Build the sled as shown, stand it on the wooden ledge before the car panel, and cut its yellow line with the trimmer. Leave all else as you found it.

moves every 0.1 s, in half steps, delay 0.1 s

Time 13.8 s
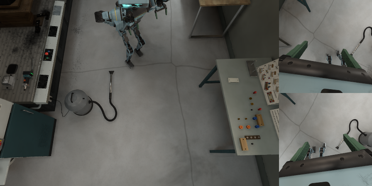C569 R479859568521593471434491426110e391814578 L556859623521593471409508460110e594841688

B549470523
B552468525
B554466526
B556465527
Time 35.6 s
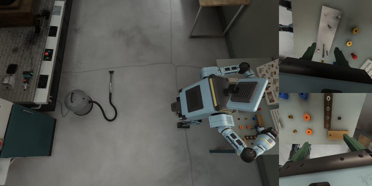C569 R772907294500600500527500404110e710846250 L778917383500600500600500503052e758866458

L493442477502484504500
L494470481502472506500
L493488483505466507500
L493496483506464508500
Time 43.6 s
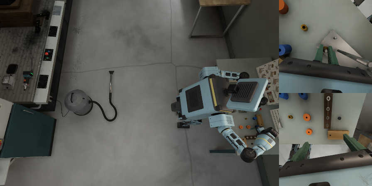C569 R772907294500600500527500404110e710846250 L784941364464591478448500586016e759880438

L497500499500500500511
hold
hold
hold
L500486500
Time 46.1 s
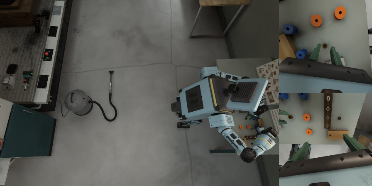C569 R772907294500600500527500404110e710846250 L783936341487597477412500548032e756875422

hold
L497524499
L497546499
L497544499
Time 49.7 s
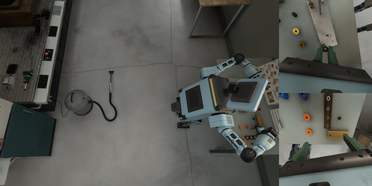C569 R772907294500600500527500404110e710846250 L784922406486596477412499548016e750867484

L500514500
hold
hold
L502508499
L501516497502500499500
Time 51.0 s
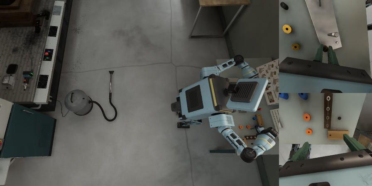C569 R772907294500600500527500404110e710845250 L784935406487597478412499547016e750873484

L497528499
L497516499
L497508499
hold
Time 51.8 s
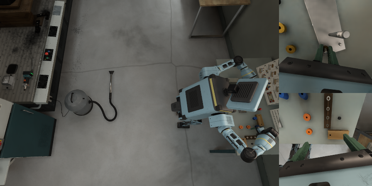C569 R772905294500600500527500404110e709845250 L784942406487597478412499547020e751876484

R519512536507478491460 L501450502
R525532546508474488460 L502440499
R528544551508472488460 L499442503500502500500
R528550551507470486460 L492448529501512497500
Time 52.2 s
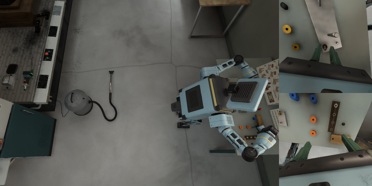C569 R776906301505600504540501408092e712844252 L784933406487597478412499547027e750872484

R526550552509468485473 L486456555502524495500
R526550552509468485500 L480468573504530494500
R524552548510470487500 L479476580504534494500e463486552
R521556541508474488500 L480478584506534493500e460486551
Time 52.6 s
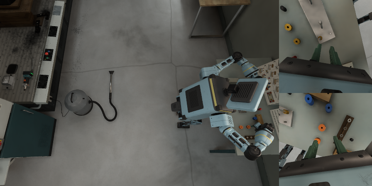C569 R782917312514598512561501421050e719846254 L781923417488597481420502560027e745868492

R517560532504480490500 L479478582506534493500e458490550
R510564520504490494500 L479476582506536493500e455492549
R506564510 L479478582506536493500
R503540503 L481478581506534493500
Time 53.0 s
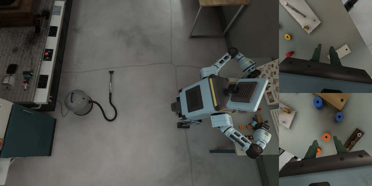C569 R785931319518597518572500431050e726850257 L777918435489599488440503580027e736865504

R500514500500500500500 L479478582504534494500
L478478583504534494500
L479478582505534491500
L481478581505534491500
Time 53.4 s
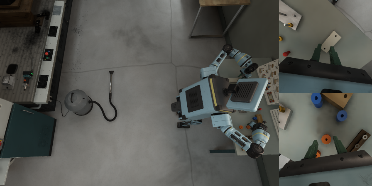C569 R786936320518597519572500431050e728852258 L772913454493600493463503593027e724866514

L481478581506536493500
L482478583506536493500
L482478577506532493500
L488488546505520496500
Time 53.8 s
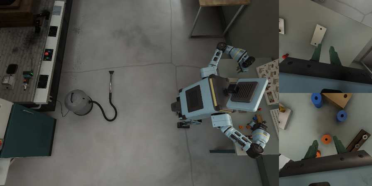C569 R786936320518597519572500431050e728852258 L768908472498600498489502599027e711868522

L497496514
hold
hold
R500518500
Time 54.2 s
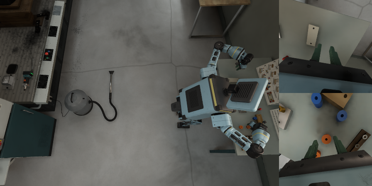C569 R786936320518597519572500431050e728852258 L767907478500600500498500600027e707868523

R499536498
R501540497
R502534499
R500524500e506516500
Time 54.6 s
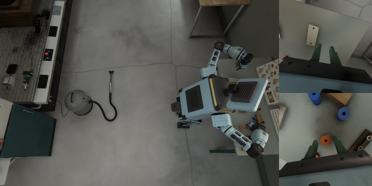C569 R786942319518597519572500431050e730854258 L767907478500600500498500600027e707868523

R500512500 Le499490498
R499506498
R500502500
hold
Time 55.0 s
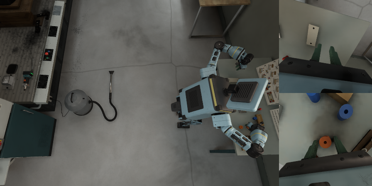C569 R786946319518597519572500431050e731856258 L767907478500600500498500600027e707867523

R500500500500500500460
R500500500500500500460
R500500500500500500460
R500500500500500500490
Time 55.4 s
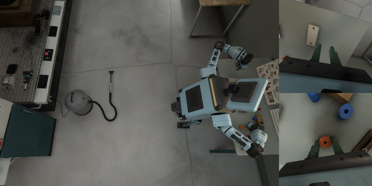C569 R786946319518597519572500431035e731856259 L767907478500600500498500600027e707867523

R500496500500500500490
R498474501500500500490
R499454507500498500500
R498450533500488500500
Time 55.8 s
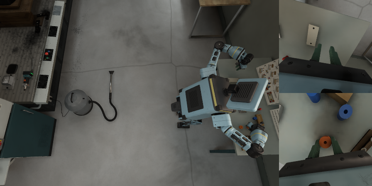C569 R786943319518597519572500431035e730855258 L767907478500600500498500600027e707867523

R500456563500480500500
R502466584500474500500
R501474592500470500500
R499478593500470500500e545490557
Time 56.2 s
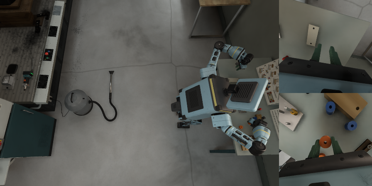C569 R786934331515597521581500441035e734850264 L767907478500600500498500600027e707867523

R499478593500470500500e546514548
R499476593500470500500e546530544
R500478591502472499500e545534546
R501490575502476499500e537530543
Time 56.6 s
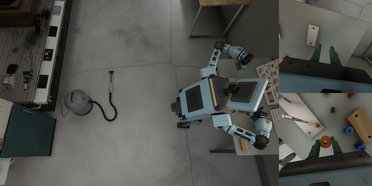C569 R786929352510597523592500461035e745851276 L767907478500600500498500600027e707867523

R499504561502480499500e533544532
R500506543500486500500e527562517
R501504519500494500500
hold
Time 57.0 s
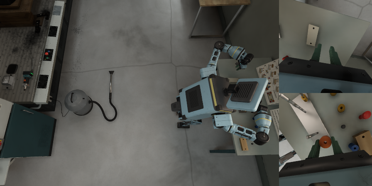C569 R786928366506597525597500476035e752861283 L767907478500600500498500600027e707867523

hold
hold
R502508495
R503516490
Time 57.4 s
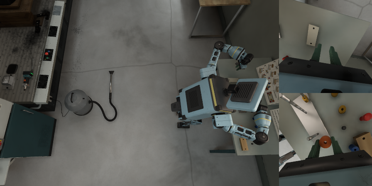C569 R786928367506597525597500477035e753863283 L767907478500600500498500600027e707867523

R501518493
R499512498
R500510500
R500512500
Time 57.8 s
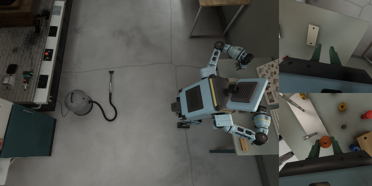C569 R787931365506597525597500476035e753864282 L767907478500600500498500600027e707867523

R500524500
R500536500
R500532500
R500518500
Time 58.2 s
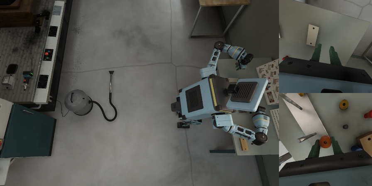C569 R786937365506597525597500477035e753866283 L767907478500600500498500600027e707867523

R500508500
hold
R500500500
hold
R500500500500500500510
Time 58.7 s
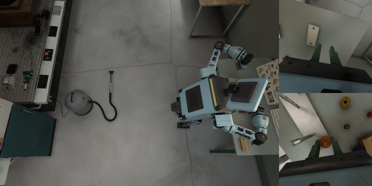C569 R787939365506597525597500476035e754867283 L767907478500600500498500600027e707867523

hold
hold
hold
R500494500
R500462500
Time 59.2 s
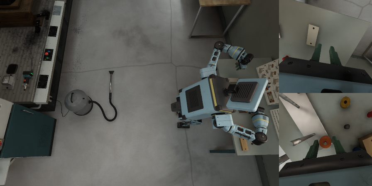C569 R787939365506597525597500476045e754867283 L767907478500600500498500600027e707867523

R498430494e489470489
R493430466498500501500e479476470
R486448434494500502500
R484464414490500502500
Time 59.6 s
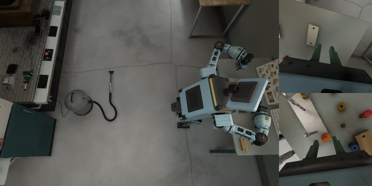C569 R786928362506597524597500476045e751862280 L767907478500600500498500600027e707867523

R481472406490500502500
R480474404491500504500
R480474404491500504500e449498443
R482474404488500503500e448502446
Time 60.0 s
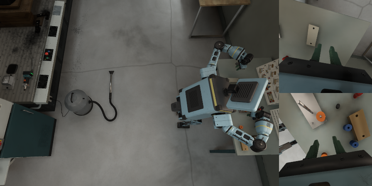C569 R782920342504598518597500476045e740859267 L767907478500600500498500600027e707867523

R482474404488498503500e447504450
R482472404490500502500e444504452
R480474404490500502500e443504456
R480474404489500505500e445506460
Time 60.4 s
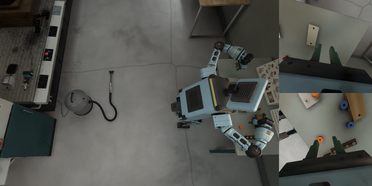C569 R777914321503599511597500476045e728860255 L767907478500600500498500600027e707867523

R482474404489500505500e450510467
R483474405488500503500e451512470
R483476410490500502500
R488484444
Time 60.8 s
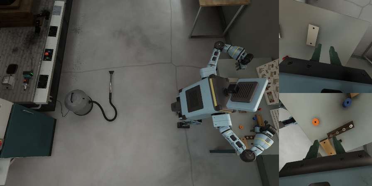C569 R773909300501600503597500477045e716862247 L767907478500600500498500600027e707867523

R497494482496500502500
hold
hold
hold
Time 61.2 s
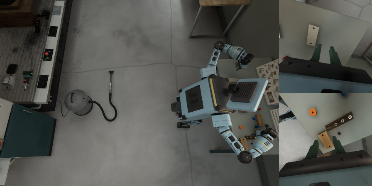C569 R771907293500600500597500477045e712863245 L767907478500600500498500600027e707867523

hold
B497502501
B490506502
B484508504
B486507503
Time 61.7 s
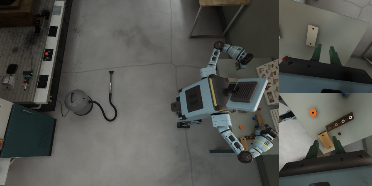C569 R770907294499600500597501477045e711862246 L766907479499600501498499600027e705867525

hold
hold
hold
hold
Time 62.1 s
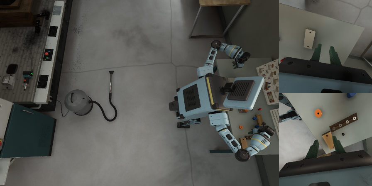C569 R766906297500600500597500477045e708862248 L761907482500600500497500600027e700867527

hold
hold
hold
hold
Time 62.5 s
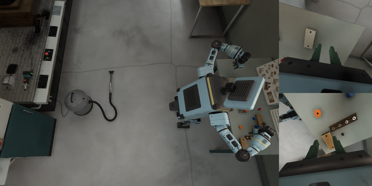C569 R766906297500600500597500477045e708862248 L761907481500600500497500600027e700867526

hold
R499500498
R498500496500502500500
R499500492
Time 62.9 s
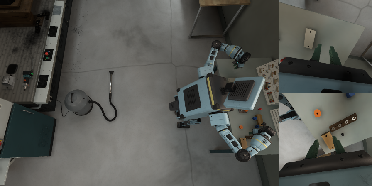C569 R767907297500600500597500477045e708863248 L761907481500600500497500600027e700867526

R498498490497504499500
R497498488e490492497
R497498486500504500500e488492496
R495500483500506500500e485494495
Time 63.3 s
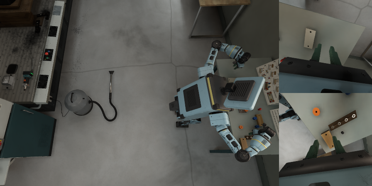C569 R766906295500600499597500475045e706862248 L761907481500600500497500600027e700867526

R494500481497508499500e484500493
R494500481497508499500e482498492
R492500480500508500500e480496493
R491500478500508500500e480500493
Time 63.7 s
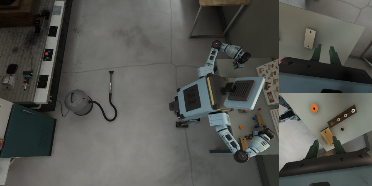C569 R765906291500600498595499470045e703861247 L761907481500600500497500600027e700867526

R490502476499510498500e477502492
R490504476499510498500e477502492
R490504476500510500500e477502492
R490506476502510499500e477508492
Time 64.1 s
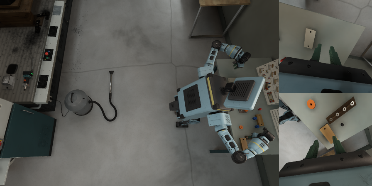C569 R763907285501600498593498463045e698862245 L761907481500600500497500600027e700867526

R488506477502510499500e475510491
R486508477503510501500e475506493
R488510481504510500500e478508494
R489512483504510500500e477516492
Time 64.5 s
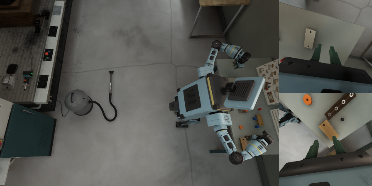C569 R760908280501600500590499456045e693863243 L761907481500600500497500600027e700867526

R488516486504510500500e480518493
R489518489506510500500e482520494
R491518493506508500500e482520494
R490520496506506500500e485526495
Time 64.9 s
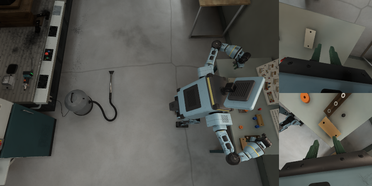C569 R758911277502600504586501449045e688867242 L761907481500600500497500600027e700867526

R492520501509506501500e488528496
R493522505509506501500e491526499
R496522510509504501500
R500522515509502501500
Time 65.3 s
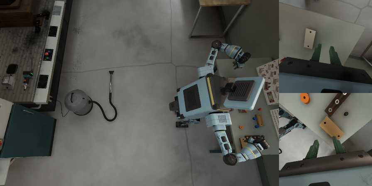C569 R756916277502599510584504445045e685873241 L761907481500600500497500600027e700868526

R501524519509502501500e503524501 Le501500502
R501522523509500501500e507530501 Le500498500
R503520529509498501500e512532502
R507518532509496501500e517528504
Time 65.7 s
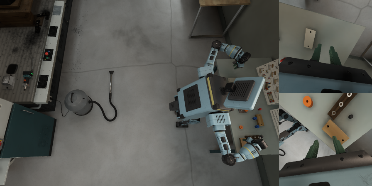C569 R756921282502599517583508445045e686880241 L761907481500600500497500600027e700867526

R510516535509496501500e522526506
R509518537507496501500e525524507
R510514539504494500500e526518506
R510510541504492500500e526514506
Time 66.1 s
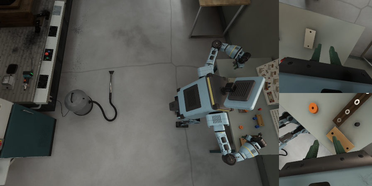C569 R758925289500597523585512448045e690886242 L761907481500600500497500600027e700866526

R508508542504490500500e529510508
R508508542504490498500e530508509
R510506541502490499500e532506511
R510502541500490500500e538500513
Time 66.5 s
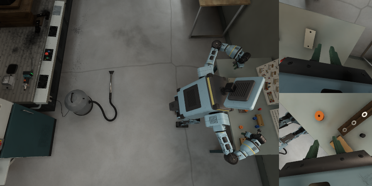C569 R760927299499597526588513455045e697889243 L761907481500600500497500600027e700867526

R510502539500490500500e535498512
R506500536497490499500e530494509
R505498534497490497500e531490511
R507498532495490498500e531488511
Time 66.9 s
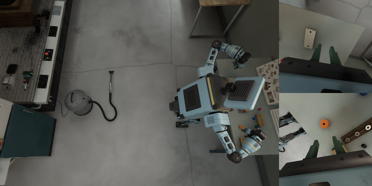C569 R762928307497597525591513462045e704888246 L761907481500600500497500600027e700867526

R507498527496490500500e531488513
R505496524495492498500e529484514
R505496522493492499500e526480511
R504496520493492499500e527476513
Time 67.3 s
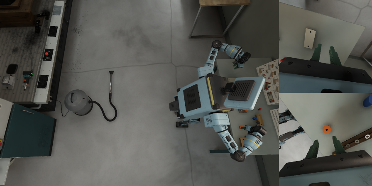C569 R763927314496598521594510468045e711885248 L761907481500600500497500600027e700867526

R504496516492492497500e522476511
R503496512490494497500e519478510
R505494511490494497500e519476510
R504494509493494499500e517478510
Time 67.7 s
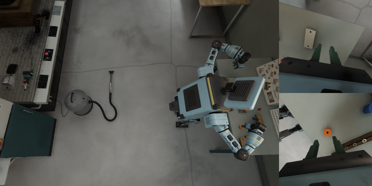C569 R764926317497599514596507473045e716880251 L761907481500600500497500600027e700867526

R502494506493496499500e511480506
R503496503492498497500e513478510
R503496503493498499500
R503496501493496499500e509480507
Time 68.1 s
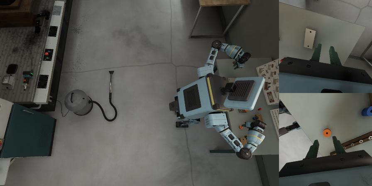C569 R765925319498600508597504475045e719875253 L761907481500600500497500600027e700867526

R502496499493496499500
R502496499495498498500e506484504
R500498500496500500500e505486502
R502496499497500499500e502488504
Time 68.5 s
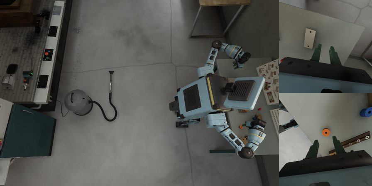C569 R765924319499600503597501478045e721872254 L761907481500600500497500600027e700867526

R502498499497498499500e502490504 Le502502499
Re501492502
R500498500497500499500
hold
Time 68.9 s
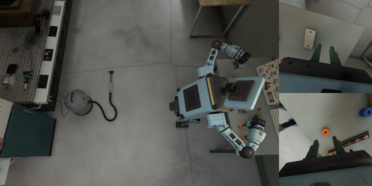C569 R765924318500600501598500478045e721869255 L761907481500600500497500600027e700867526

R500500500500500500500
hold
hold
R501522502500500500505
R503546503
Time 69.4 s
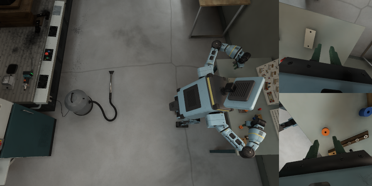C569 R765924318500600500598500478045e722869255 L761907481500600500497500600027e700867526

R503550503
R501544502
R498542501
R500542500
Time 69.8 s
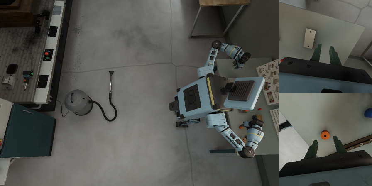C569 R766933319500600500598500478050e723873255 L761907481500600500497500600027e700867526

R500542500
R500540500
R500532500
R500522500e503500503
